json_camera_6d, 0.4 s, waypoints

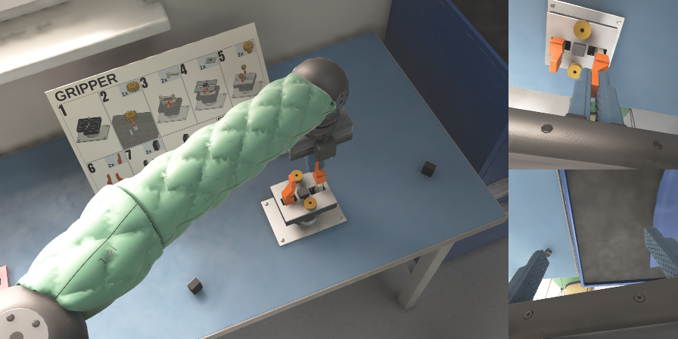R 460 -402 908, 8 52 85, 88 -45 19, 110. L 110 -12 918, 8 51 85, 93 -34 12, 7. Camera 969, -8 -51 -85
{"right": {"position": [0.460, -0.402, 0.908], "rotation": [-0.477, -0.731, 0.488, 0.875, -0.446, 0.186], "gripper": 0.110}, "left": {"position": [0.110, -0.012, 0.918], "rotation": [-0.347, -0.789, 0.507, 0.935, -0.336, 0.116], "gripper": 0.007}}

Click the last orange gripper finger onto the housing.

{"right": {"position": [0.460, -0.402, 0.908], "rotation": [-0.476, -0.731, 0.489, 0.875, -0.446, 0.186], "gripper": 0.110}, "left": {"position": [0.112, -0.003, 0.934], "rotation": [-0.355, -0.785, 0.507, 0.932, -0.343, 0.121], "gripper": 0.000}}
